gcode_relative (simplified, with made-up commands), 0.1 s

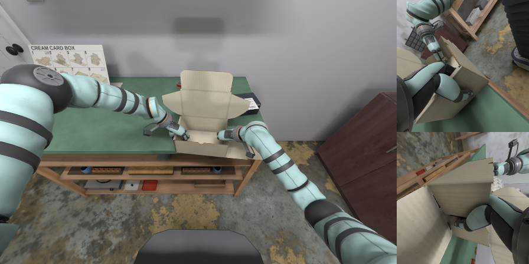R 550 -111 853, 57 -8 -82, 14 99 0, 0, tips 12 30 105, 18 42 104, 4 40 104. L 524 93 860, 7 3 -100, 12 99 4, 21, tips 14 -24 104, 17 -58 105, 3 -58 105. Base. Head 1 44. Camera 127 0 1390, 65 1 -76, 1 -100 0

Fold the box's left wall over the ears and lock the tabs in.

T2 G91 G1 X0.2 Y0.5 Z-0.3 A0.0 B0.0 C0.0 S6.1
